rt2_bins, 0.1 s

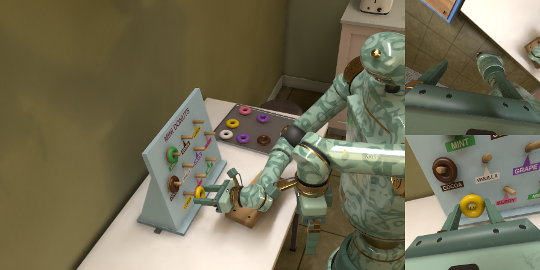R 599 -83 104, 88 -39 -27, -41 -91 1, 53. L 359 386 434, 0 0 -100, 0 -100 0, 110. Base. Camera 567 1164 1279, 1 -80 -60, -100 1 -4

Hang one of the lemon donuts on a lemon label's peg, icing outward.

0 131 126 127 129 126 128 133 128 128 128 128 128 128 0 128 128 128
